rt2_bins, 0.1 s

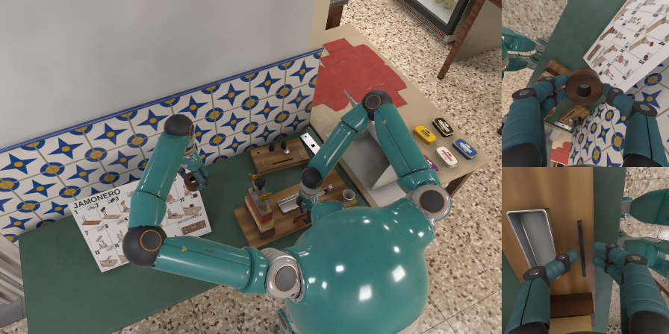R 282 -38 76, -4 0 -100, -100 0 4, 20, tips 0 -19 145, 12 18 147, -12 18 146. L 395 326 390, 0 0 -100, 82 57 0, 45, tips 0 30 145, 12 -31 146, -12 -32 146. Base. Camera -244 409 1336, 53 -23 -82, -41 -91 -1

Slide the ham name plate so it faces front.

0 128 128 142 128 128 128 214 128 128 128 128 128 128 128 128 128 139 115 123 128 128 126 195 128 128 128 128 128 128 128 128 128 128 128 128
